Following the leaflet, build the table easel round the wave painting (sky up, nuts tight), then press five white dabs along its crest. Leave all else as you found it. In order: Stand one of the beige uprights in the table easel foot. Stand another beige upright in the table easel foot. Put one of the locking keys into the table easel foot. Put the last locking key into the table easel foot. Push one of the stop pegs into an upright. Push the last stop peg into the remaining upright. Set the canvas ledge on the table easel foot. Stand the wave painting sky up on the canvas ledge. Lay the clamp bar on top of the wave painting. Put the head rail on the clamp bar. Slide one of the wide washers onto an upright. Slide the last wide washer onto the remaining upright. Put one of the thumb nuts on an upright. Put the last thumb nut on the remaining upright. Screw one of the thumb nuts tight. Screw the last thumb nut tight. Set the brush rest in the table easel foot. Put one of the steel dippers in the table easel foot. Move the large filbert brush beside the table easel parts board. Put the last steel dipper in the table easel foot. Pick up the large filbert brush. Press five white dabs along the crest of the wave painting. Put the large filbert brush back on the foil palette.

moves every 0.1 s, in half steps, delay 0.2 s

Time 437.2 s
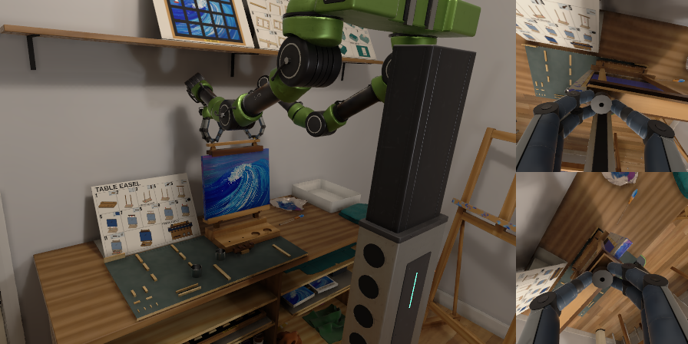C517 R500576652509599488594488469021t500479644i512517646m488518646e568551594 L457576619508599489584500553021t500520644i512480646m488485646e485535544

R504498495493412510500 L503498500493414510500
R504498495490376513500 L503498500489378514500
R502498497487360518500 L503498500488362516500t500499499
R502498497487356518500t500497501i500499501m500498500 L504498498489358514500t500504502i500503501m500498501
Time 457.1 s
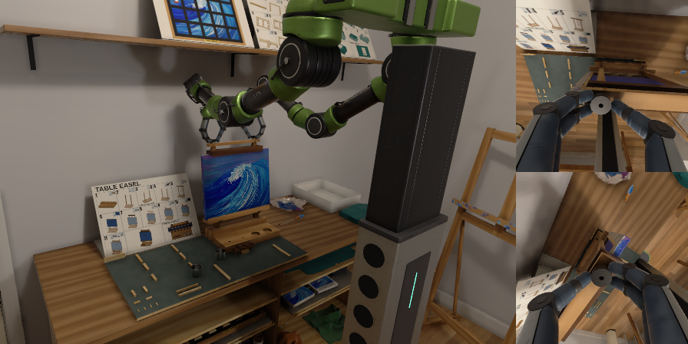C517 R500576652510599489599489490024t500477644i512518646m488518646e568548597 L457577619508599489571502570025t500522644i512480646m488481646e487541541

R502498497485368516500t500508498i500493498m500494498 L503500500491370516500t500498501
R502496494488394513500t500519494i500485495m500486496 L501498498493396512500i500500501
R502496494494458508500t500526488i500480491m500480492 L501498498498458506500t500501500i500500501m500499500
R502496494501528498500 L504498498504526498500t500491497i500508498m500508498
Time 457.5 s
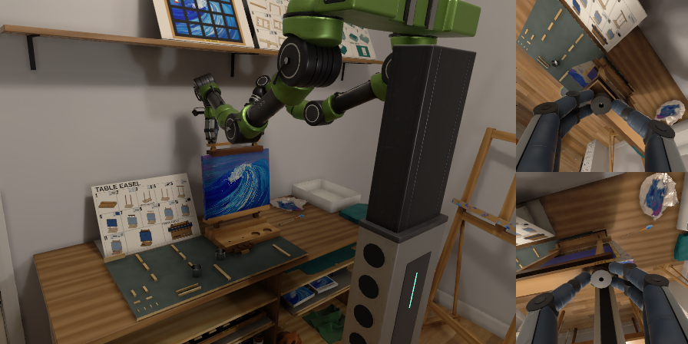C517 R501576652510599489577499564021t500478644i512516646m488517645e564534604 L457577619509599488501512599023t500521645i512481646m488481646e494551538

R502496497509588492500t500524489i500480491m500481492 L505498496507586490500t500482492i500516493m500515494
R502496497511624486500t500523490i500480492 L504498495510622487500t500477490i500520492m500519493
R502496497514640485500m500480492 L502496497512640484500t500481492i500516493m500514494
R501496498512638487500 L502496497515636484500i500517494m500515495
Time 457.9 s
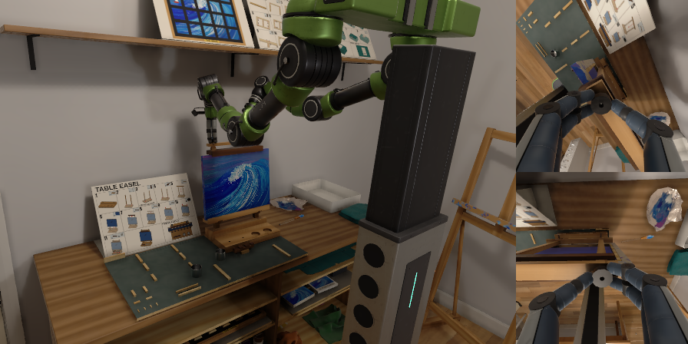C517 R501577652509599489585498552018t500480643i512515645m488516645e566541601 L457577619508599488515510598019t500519644i512482646m488484646e491548538

R501496498509600492500 L504496498511598486500t500481492i500517493m500515494
R501496498505556496500 L504496498506554492500
Lt500483493i500515494m500513495
Lt500488496i500512496m500510497
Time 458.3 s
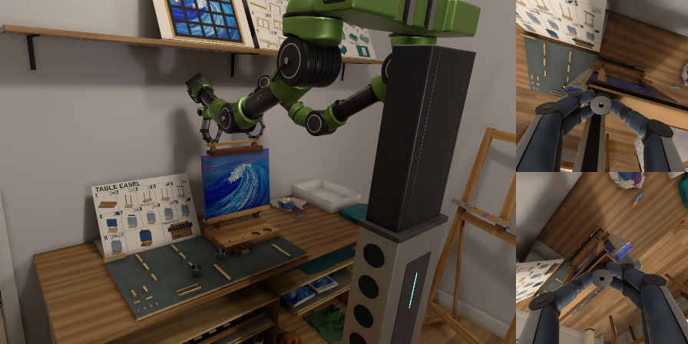C517 R501576652509599488598489484018t500480643i512515646m488516645e568550595 L457577619508599489575501566019t500519644i512482646m488484646e486538542

R502496497t500522491i500481492m500482493
hold
R502496497502502501500t500518493i500485494m500485494 L504496498503502500500t500490497i500510497m500509497
R501496498502528497500t500507498i500494498m500494498 L502496497504528498500t500496499i500504499m500503499
R503496500505552494500t500499500i500501500m500501500 L504496495505552494500t500501500i500499500m500499500
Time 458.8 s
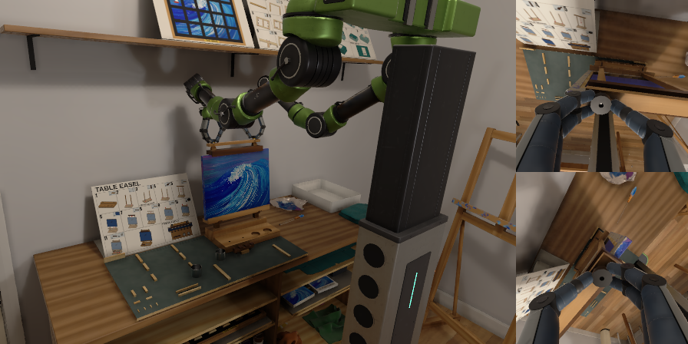C517 R500576652509599488597489479018t500480644i512515646m488516645e568550595 L457577619508599489578501562020t500519644i512482646m488483646e486537543

R501496498502528497500t500498500i500502500m500502500 L504496498502526497500t500502500i500498500m500498500
R502498497499474504500i500502500m500502500 L504496498499474502500t500503500i500498500m500498500
R504498495493416510500 L502498497493416510500
R504498495489380514500 L502498497489382514500t500500499
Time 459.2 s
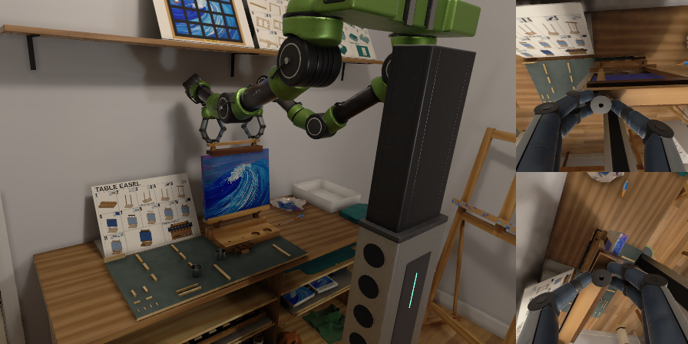C517 R500576652509599488592488463023t500477644i512517646m488518646e568551594 L457577619508599489588498548024t500521644i512479647m488481646e485534544

R504498498488362516500 L502500497488364516500t500499500
R502498497487356518500t500497501i500501500m500502500 L503498500490358517500t500499501i500504499m500503500
R502496497487366518500t500507499i500494499m500495499 L503498500491368516500t500498502i500504500
R501496496488388516500t500517494i500486495m500486495 L503498500493390512500t500502501i500501500m500499500
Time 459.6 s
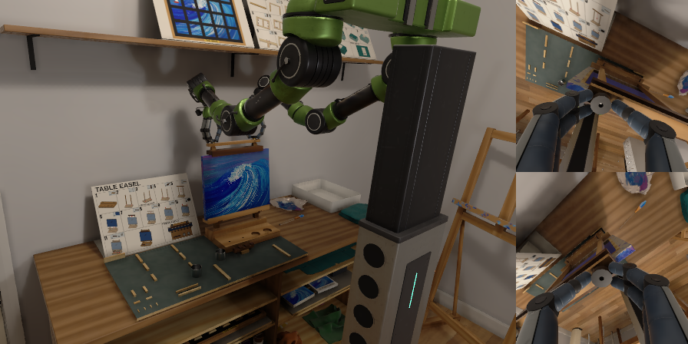C517 R501576652510599489592495538025t500476644i512518646m488519646e567542601 L457577619508599488530509595025t500522644i512479647m488481646e490547539

R501496496494452508500t500526488i500479491m500479492 L501498498498452506500t500493497i500507498m500506498
R502496497501520498500t500523489m500482493 L504498498503520500500t500483492i500514495m500514495
R502496497507584490500t500519493i500483494m500485495 L505498496506582492500t500480491i500517493m500516494
R502496497511622486500t500515495i500485495m500487496 L505496496510620487500t500486495i500513495m500512496
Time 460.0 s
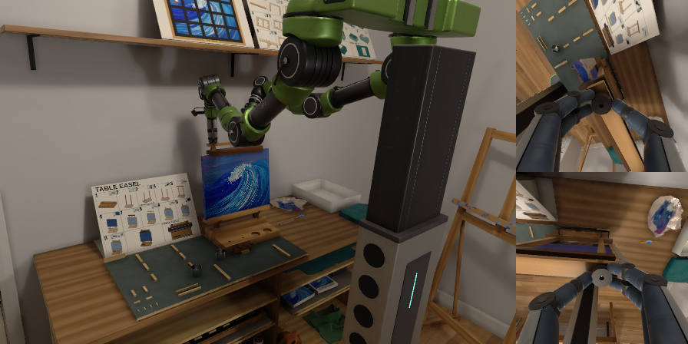C517 R500577652509599489568502573018t500480643i512516646m488516645e564534604 L457577620508599489488512599022t500520645i512482646m488482646e494551538

R502496497514640485500 L504496495512638484500
R502496497512640487500t500517494i500485494m500487495 L502496497513640482500i500513495
R500496497509604492500t500519492i500484493m500485494 L504496498511602486500t500484494i500515494m500513495
R501496498505560496500t500521491i500483492m500484493 L504496498507558490500
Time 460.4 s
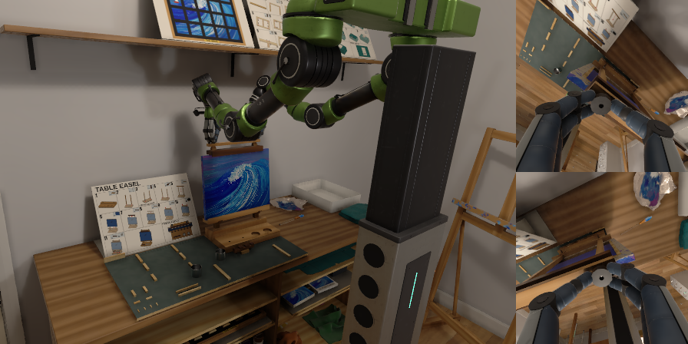C517 R501576652510599489598492516019t500479644i512515646m488515645e568547597 L457577619507599488551507585019t500519644i512483646m488483646e488543541

Rt500516494i500486494m500488495 Lt500486495i500513495m500512496
Rt500515495i500487495m500489496 Lt500484494i500515494m500513495
R502496497t500514495i500488495m500490496 Lt500482493i500517494m500515495
Rt500516494i500486495m500488496 L504496498t500480492i500519493m500517494
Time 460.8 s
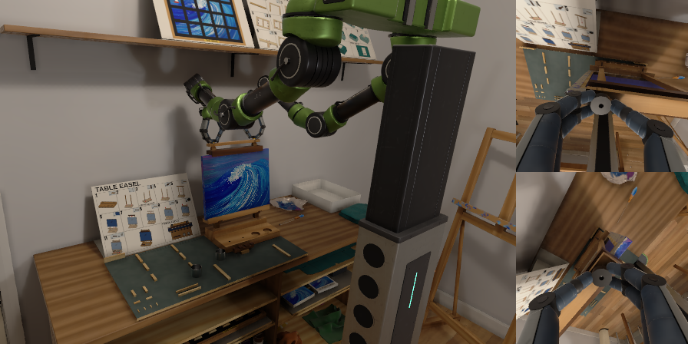C517 R500576652508599488597489479019t500479644i512515646m488515645e568550595 L457577619508599489578501562019t500519644i512482646m488483646e486537543

R502496497501514498500t500509497i500492497m500493498 L504496498501512498500t500489496i500511496m500510497
R501496498504544495500t500501500i500499500m500499500 L504496498505542496500t500499500i500501500m500501500
R501498498505544496500t500499500i500501500m500501500 L504496498505542496500t500502500i500499500m500499500
R501498498503502500500t500498500i500502500m500502500 L504496498500502500500t500503500i500498500m500498500
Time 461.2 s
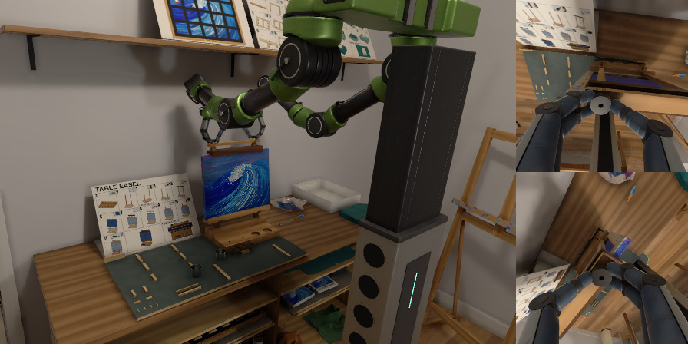C517 R500576652509599488595488472020t500478644i512515646m488516646e568551594 L457577619508599489583499556020t500519644i512481646m488483646e485535543

R502498497496444505500 L504498498495444506500
R504498495492394511500 L501498498492396511500
R504498498488368516500 L501500498489370514500t500499500m500500499
R504498498487358518500 L501498498488358516500
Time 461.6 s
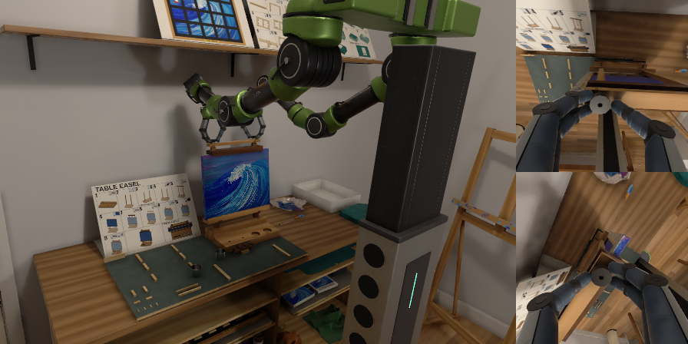C517 R500576652510599489599489488024t500476644i512518646m488518646e568549596 L457577619508599488573502569026t500522644i512479647m488480647e486539542

R502496497487362518500t500501500i500498499m500499500 L504498498491362516500t500498501i500504500m500503500
R502496497488376516500t500512496i500490496m500490497 L504498498492376514500t500503501i500501500m500499501
R502496494490418513500t500522491i500482493m500483493 L503498500496420509500t500493498i500507498m500506499
R502496494498486503500t500525489i500481492m500481492 L503498500500486503500t500483493i500515494m500514495
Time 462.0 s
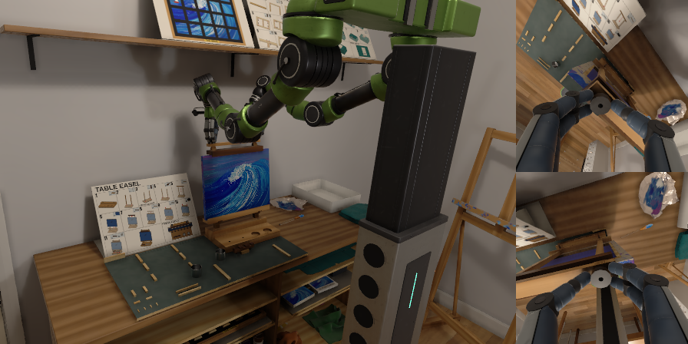C517 R501576652509599490578499562022t500477644i512516645m488516646e565537603 L457577619509599489502511599024t500521645i512480647m488481646e493550538

R502496497504554495500i500481492m500481492 L504498498504554495500t500475488i500521491m500521491
R502496497510604487500i500481492 L504496495507604490500t500478489
R502496497511632486500m500480492 L504496495511630486500t500482492i500518493m500516494
R502496497512644484500m500481492 L504496495515642484500t500484494i500517494m500514495
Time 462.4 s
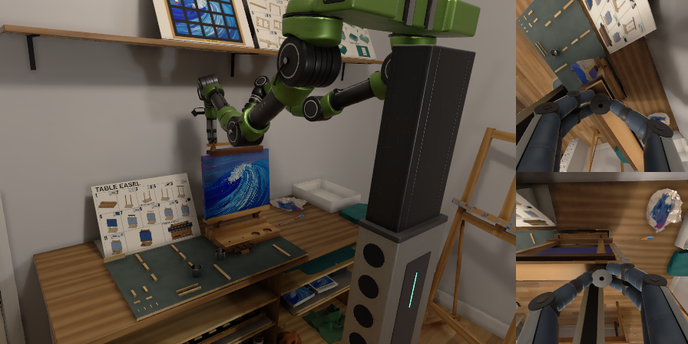C517 R501577652510599489589496545018t500479643i512514645m488515645e566539602 L457577619508599488523510597019t500518643i512482646m488483645e492549538

R501496498511626488500 L502494497515624484500t500481492i500519493m500516494
R501496498508582493500 L504494498510582487500t500479491i500521492m500519493
L504496498505538494500m500518493
R501496498
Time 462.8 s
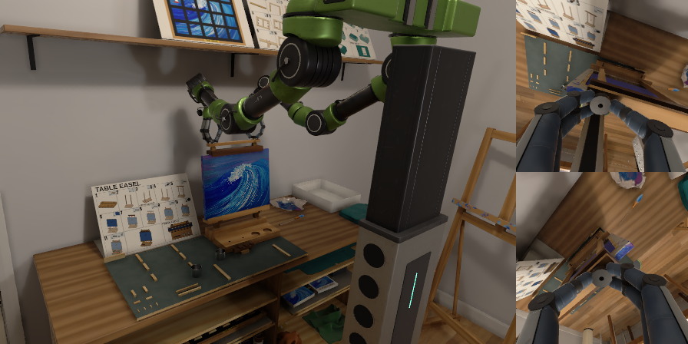C517 R500577652509599488598489484018t500479643i512514645m488515645e568550595 L457577619508599489575501566019t500518643i512482646m488483646e486539542

Li500522491m500519492
Lm500518493
Rt500519493i500485495m500484494 Lt500483493i500517494m500515495
R502496497t500507498i500494498m500494498 L503496500t500493498i500507498m500506498
R502496494502496501500t500499500i500501500m500501500 L502496501500496500500t500501500i500499500m500499500
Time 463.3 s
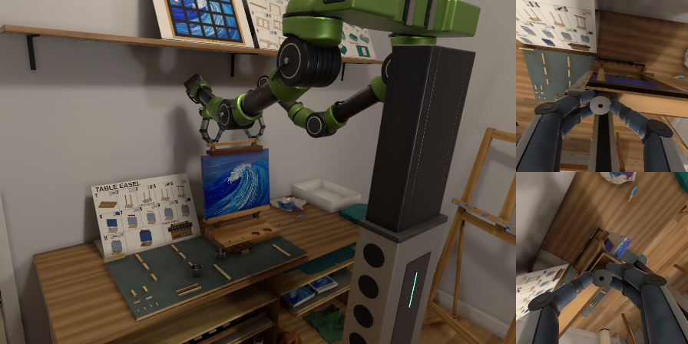C517 R500577652509599488597489480018t500479643i512514645m488515646e568550595 L457577619508599489578500563019t500518643i512482646m488483646e486538542

R503496492496464505500t500498500i500502500m500502500 L502496501496462505500t500502500i500498500m500498500
R505496494494426508500t500497500i500503500m500503500 L501498498493422510500t500503500i500498500m500498500
R505498496490394513500 L501498498490390513500t500503500i500498500m500499500
R505498496489384514500 L502498497490376513500m500500499
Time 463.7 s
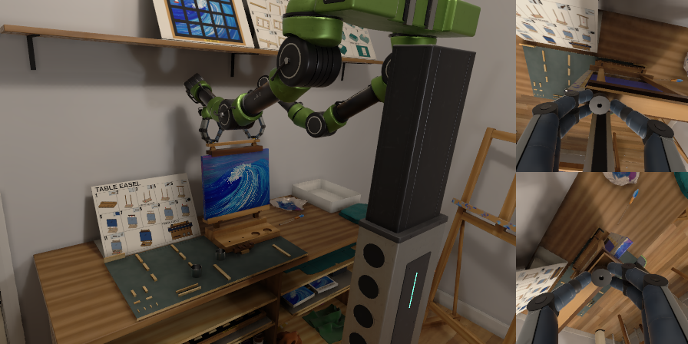C517 R500576651509599489599490496024t500476644i512517646m488518646e568549596 L456577620508599489566503575024t500520644i512479647m488479646e487540541

R504498498492412511500 L502498497491372516500t500501500m500500499
R502496497494452508500t500501499 L502498497491374516500i500498500m500498500
L502498497493408512500
R502498497499496502500 L502498497497448508500t500501500
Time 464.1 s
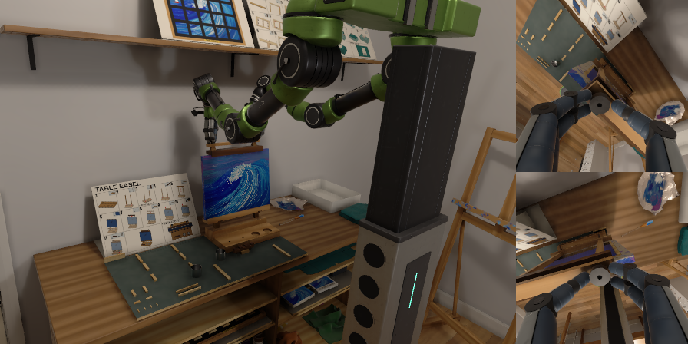C517 R501576651509599489588497548027t500475644i512518646m488519646e566541601 L456577619509599488500512599027t500522644i512477647m488478646e493550538

Lt500502501m500498500
Lt500503501
L501498498
Lt500502501
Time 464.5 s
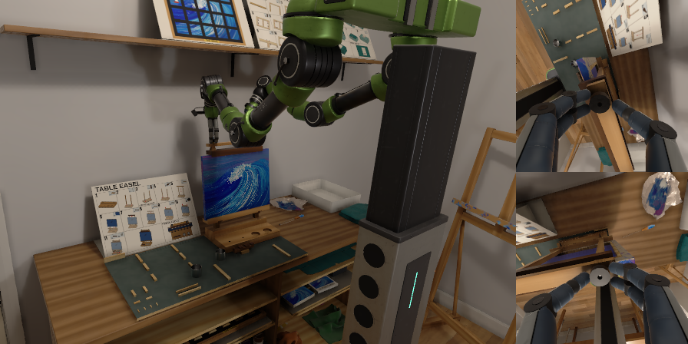C517 R501576651508599489587498550026t500475643i512518646m488519646e566541602 L456577619508599489477513596031t500523644i512476647m488476646e495552538

Rt500501500 Lt500502501
Li500499500
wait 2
R502498494t500501502i500505501m500504501 L500498493t500498499i500502499
R502498491t500496502i500498501m500497501 L499498492t500493498i500506498m500504499
Ri500497501 L499500492t500495500i500505500m500506500
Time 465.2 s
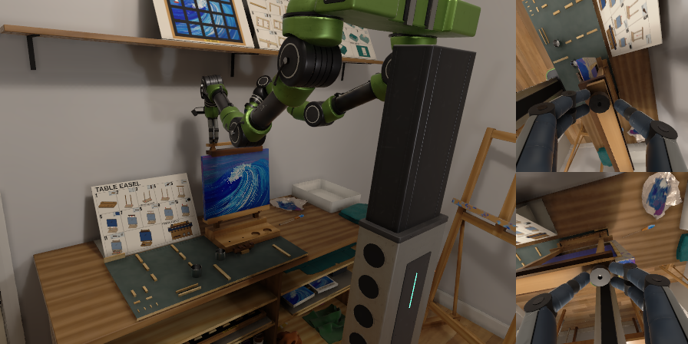C517 R501576651508599489587498550026t500475643i512518646m488519646e566541602 L456577619508599489477513597034t500526646i512475647m488476646e495552538

Rm500495500 Lm500509501
Rt500504499i500499499m500498499 L501498496t500498501i500503501m500503501
Rt500514497i500493497m500493497 Lt500502500i500504500m500504500
Rt500524492i500485494m500486494 Lt500502500i500505500m500499500
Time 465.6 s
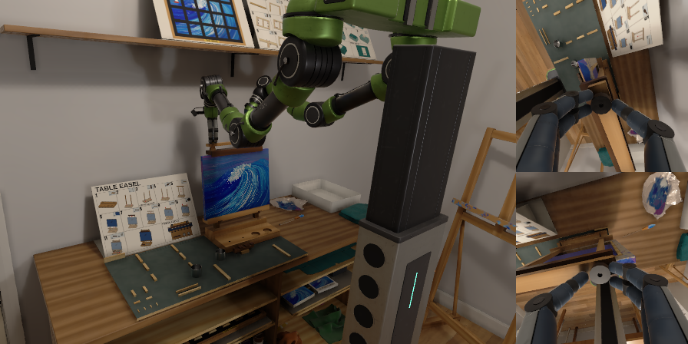C517 R501576651509599489587498549028t500472645i512518647m488517647e566541601 L456577619508599489477513597024t500521645i512479646m488481647e495552538

Rt500523491i500483493m500485493 Lt500490497i500507498m500508498
Rt500514495i500486494m500493497 Lt500478491i500513495m500516494
R502498497501504498500t500515495i500483494m500494498 L502498497501504498500t500476490i500513494m500517493
R502496497502522497500t500516494i500482493m500493498 L502498497502526497500t500480492i500512495m500515494
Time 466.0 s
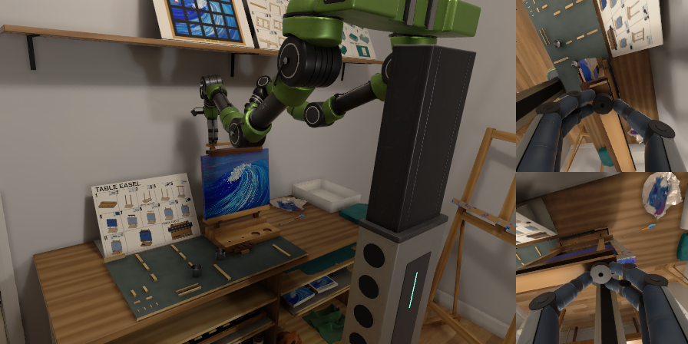C517 R500576650509599489587498550017t500480644i512517646m488510643e566541601 L456577619508599489477513597020t500520645i512483646m488484646e495552538

R502498497504544495500 L501498498505550494500i500514495m500515494
R501498498505562494500t500518493i500481493m500492497 L501498498508568493500m500516494
R501498498508568493500t500521492i500479492m500490496 L501498498509576492500t500478491i500516494m500518493
R501498498508570493500t500523490i500477490m500488495 L502496497507580490500t500475489i500518493m500520492
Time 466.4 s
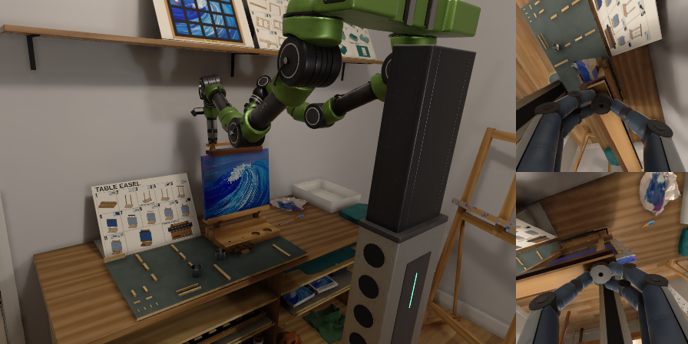C517 R500576650509599488593496537017t500479644i512517646m488510644e567545599 L456577619508599488494512599019t500519644i512483646m488484646e493551538

R501498498508570493500t500524489i500476489 L502496497507578490500t500474488i500520492m500521491
R503498500506570492500 L501496498505556494500
R502498501506570492500
R504498501506570492500
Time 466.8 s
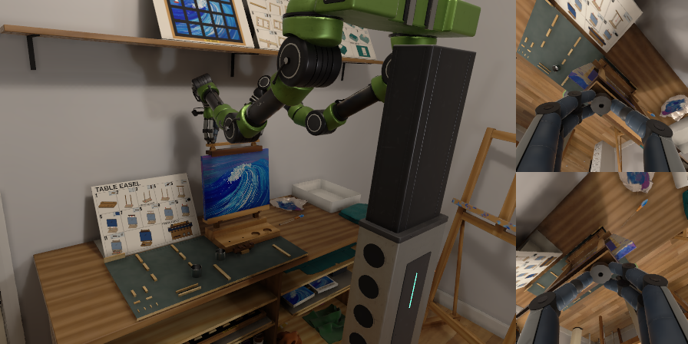C517 R500576650509599488599490493016t500480644i512517646m488508644e568550595 L456577619508599489540507591018t500519644i512483646m488484646e489546539

R504498501508566493500 L502496497
R504498501506548495500
hold
R506498502501512498500
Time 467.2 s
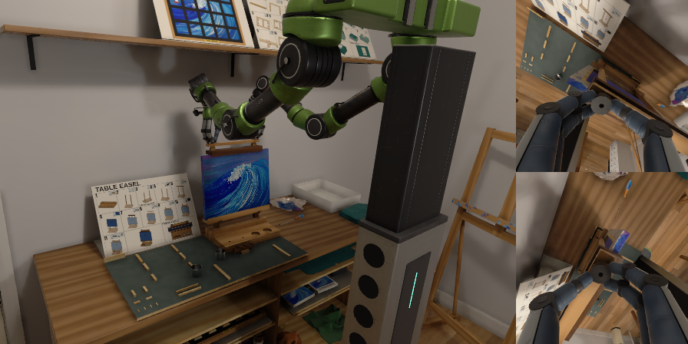C517 R499576650508599488591488460016t500480644i512517646m488509644e567552592 L456577619508599489544507589018t500519644i512483646m488484646e489546539

hold
hold
hold
R504498498500500500500
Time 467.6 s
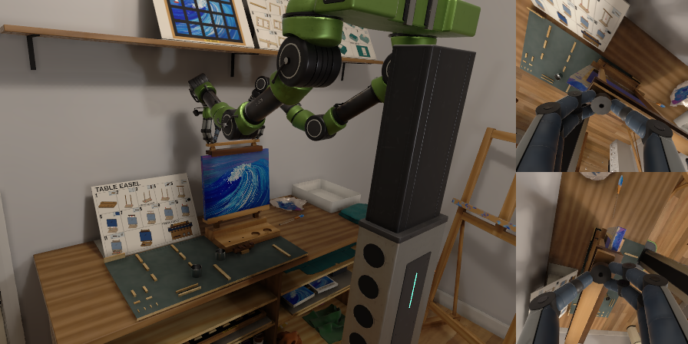C517 R499577650508599488588487453016t500480644i512517646m488509644e567552592 L456577619508599489544507589018t500519644i512483646m488484646e489546539

hold
hold
hold
R504498498500500500500
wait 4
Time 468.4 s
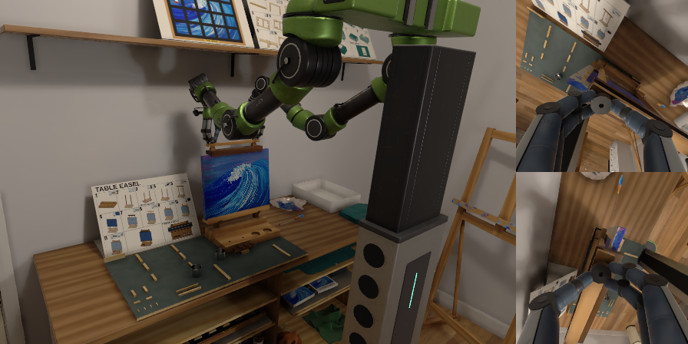C517 R499576650508599488588487454017t500479644i512517646m488509644e567552592 L456577619508599489544507589019t500519644i512483646m488484646e489546539

Rt500513496i500487496m500494498 Lt500486495i500510496m500511496
Rt500499500i500499500m500499500 Lt500499500i500501500m500501500
Rt500499500i500501500m500501500 Lt500501500i500499500m500499500
Rt500498500i500503500m500503500 Lt500503500i500498500m500498500
Rt500498500i500504500m500504500 Lt500503500i500497500m500497500
Rt500498500m500504500 Lt500504500i500495500m500493500
Lt500504500i500495500m500493500
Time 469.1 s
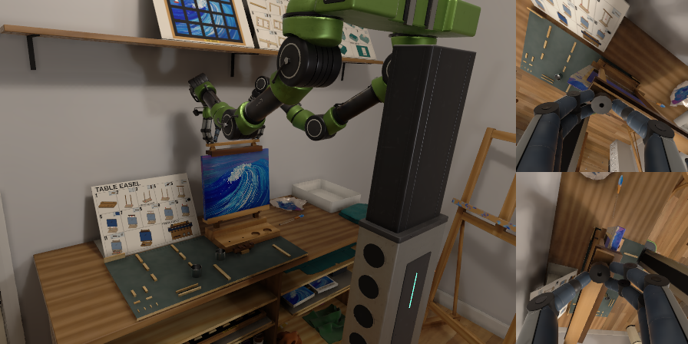C517 R499576650508599488588487454023t500476644i512520647m488511644e567552592 L456577619508599489545506589025t500522645i512480646m488482647e489545539

Rt500499499 Lt500502500
hold
hold
R501498498499486502500 L502498497499480502500t500500501
R504498501498462503500 L501500496495444506500
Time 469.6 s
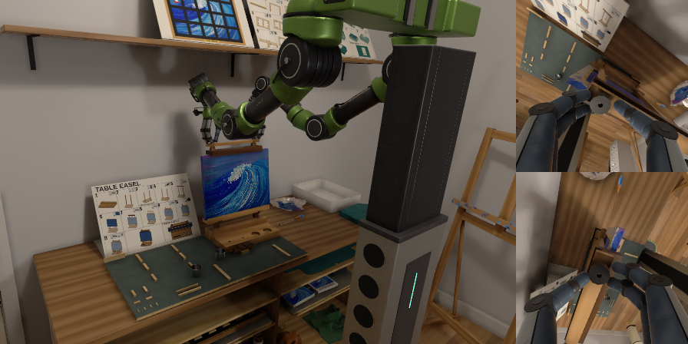C517 R500577650508599488588487454027t500474644i512522647m488514644e567552592 L456577619508599489545507589034t500526645i512475646m488475647e489545539

R506496499495438506500t500500501i500503500m500507501 L501500496493408510500
R507496498494422508500t500501502m500509502 L501498496490388513500
R504496498494432511500m500509502 L502496497493402512500
R503498500497456508500m500506501 L502498497496438509500
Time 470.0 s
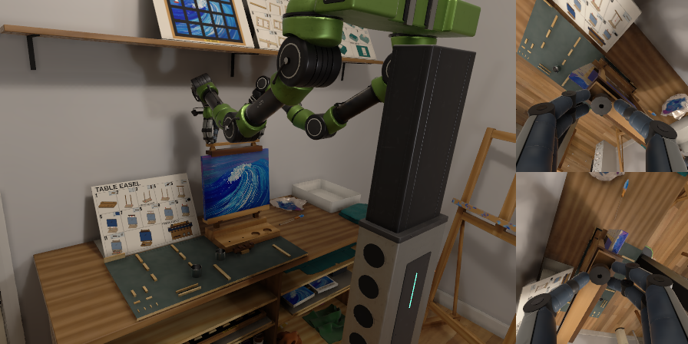C517 R500576650509599489596488475029t500474644i512523647m488517645e568551594 L456577619509599488513510599034t500526646i512475646m488475647e492550538

hold
hold
R501498496 L500498497
hold
